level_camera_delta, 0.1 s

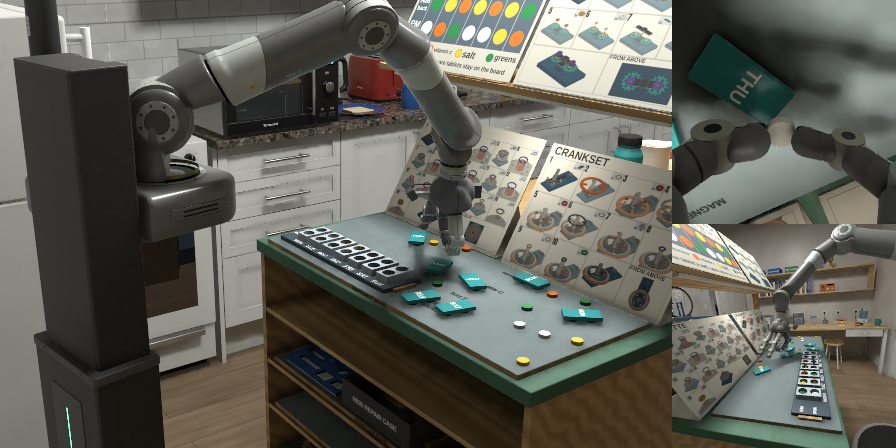R 250 645 1758, -1 99 14, -12 -14 98, 13, tips 0 -21 158, 30 112 168, 0 15 160, -30 111 168. Base. Camera 702, 0 32 95, 100 0 0

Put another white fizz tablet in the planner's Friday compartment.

R441501493500510501487t500503499i500496503m500495497r500493504 B500500500
